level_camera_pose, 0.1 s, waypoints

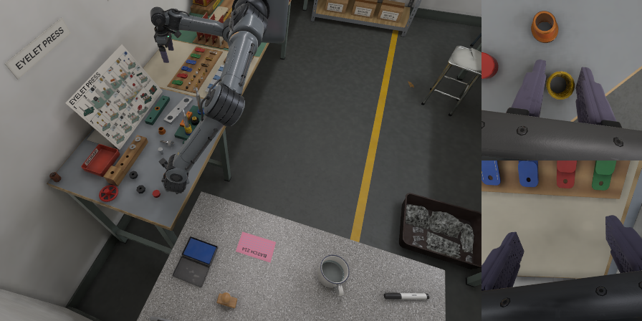R -423 984 1368, 0 100 0, -12 0 -99, 94. L -310 1074 630, -23 83 50, 91 0 42, 37. Base. Camera 1919, -3 83 56, 100 4 0
R394746592500600500488500401094 L423769407477583550591500542037 B500500500

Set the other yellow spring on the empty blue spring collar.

L423769408476583551591500542023
